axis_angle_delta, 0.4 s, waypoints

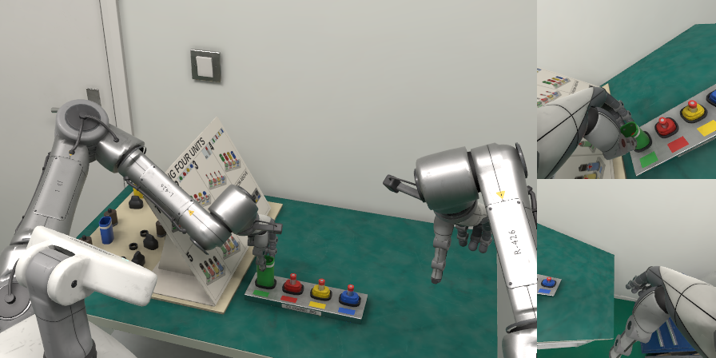R 624 -250 317, 0 0 -100, 100 0 0, 104, tips 9 -10 133, 25 112 135, 7 113 135, -11 113 131. L 624 179 87, 4 -7 -100, -89 -46 0, 20, tips 15 -31 134, 26 -67 136, 7 -68 135, -11 -47 61. Base. Camera -204 -595 959, 64 59 -50, 68 -73 0

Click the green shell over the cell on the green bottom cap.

right position: -0.1 0.0 0.1; rotation: -0.86 -0.49 -0.11 0.1; thumb: 0.0 0.0 0.0
left position: -0.1 0.0 0.3; rotation: -0.22 -0.34 -0.92 0.1; gripper: 0.5; thumb: 0.3 -3.1 -1.2; index: -0.3 1.7 -0.6; middle: -0.1 1.3 -0.5; ring: 0.0 0.1 0.0
base: 0.0 0.0 0.0
